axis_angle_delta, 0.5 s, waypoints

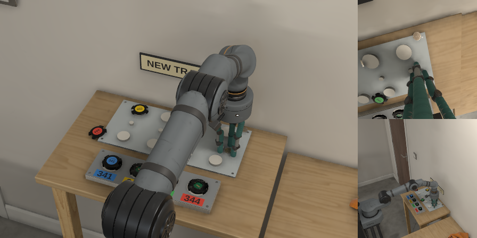R 725 -31 14, 0 0 -100, 47 -88 0, 28. Base. Camera -304 -238 1104, 69 23 -69, 33 -94 1

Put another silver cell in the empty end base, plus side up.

position: 0.0 0.0 -0.2; rotation: 0.89 -0.34 -0.30 0.3; gripper: 1.2
base: 0.0 0.0 0.0
